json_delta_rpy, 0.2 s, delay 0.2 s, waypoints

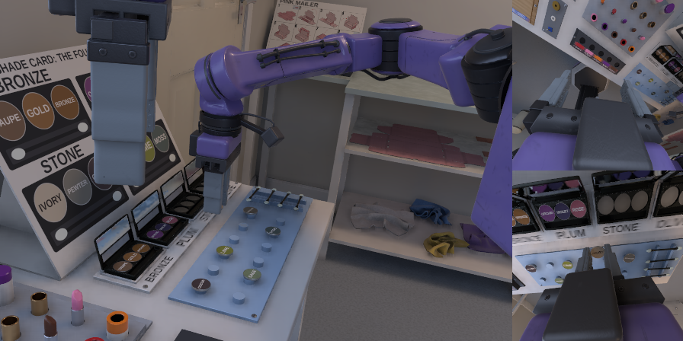R 414 -412 48, -1 1 -100, -33 -94 0, 25. L 513 0 294, 0 0 -100, 0 -100 0, 94. Base. Camera 480 336 409, -16 -92 -37, -99 13 10

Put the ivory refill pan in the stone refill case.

{"right": {"position": {"x": 54.4, "y": -47.4, "z": -12.0}, "rotation": {"roll": -0.4, "pitch": -0.4, "yaw": -4.1}, "grip": 0.24}, "left": {"position": {"x": -0.1, "y": 0.9, "z": -0.5}}, "base": {"forward": 0.1, "left": 0.0, "turn_left": 0.0}}
